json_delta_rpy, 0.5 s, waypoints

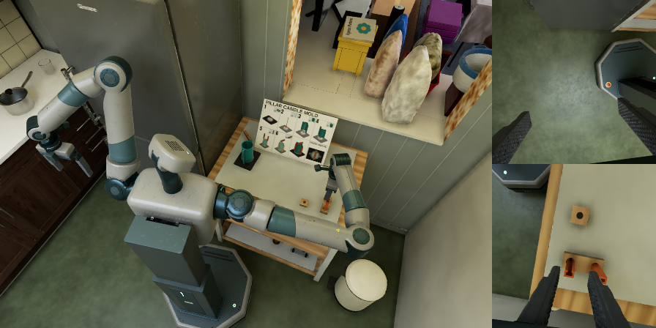R 363 -597 169, 0 1 -100, 99 -13 0, 42. L 98 477 423, 1 0 -100, 0 -100 0, 128. Base. Camera -444 -397 1445, 57 14 -81, 22 -98 -2

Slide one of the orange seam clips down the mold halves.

{"right": {"position": {"x": -9.2, "y": -18.4, "z": -25.3}, "rotation": {"roll": -0.6, "pitch": -0.1, "yaw": -3.0}}, "left": {"position": {"x": 0.7, "y": 0.1, "z": -0.2}, "rotation": {"roll": -0.1, "pitch": 0.0, "yaw": 0.0}}, "base": {"forward": 0.0, "left": 0.1, "turn_left": 0.0}}
